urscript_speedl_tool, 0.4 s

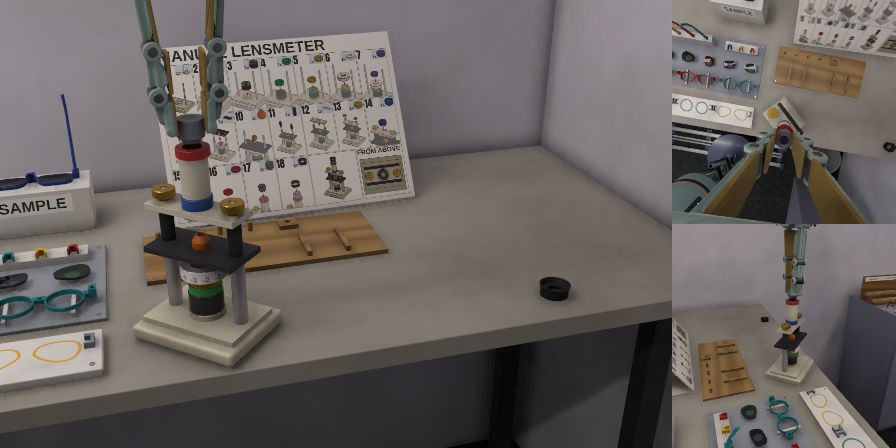R -168 255 854, -1 100 0, 95 0 30, 30. Base. Camera 547, 0 42 91, 100 1 0

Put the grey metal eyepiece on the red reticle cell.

speedl(in_tool([0.001, 0.001, 0.021, 0.00, 0.00, 0.00]), a=5)
rq_move(255)
set_base([0.000, 0.000, 0.000])
